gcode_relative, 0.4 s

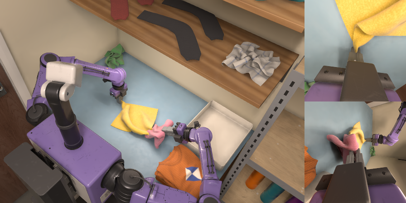R 448 -155 110, -10 88 -47, -5 47 88, 9. L 507 210 12, 0 0 -100, -100 5 0, 3. Base. Camera -196 -507 1189, 53 37 -76, 61 -79 4

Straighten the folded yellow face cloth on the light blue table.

T1 G91 G1 X-1.0 Y-2.0 Z14.9 A-8.2 B-0.6 C-2.4 S5.1
T2 G91 G1 X0.4 Y4.2 Z13.2 A2.1 B-0.1 C0.2 S2.6
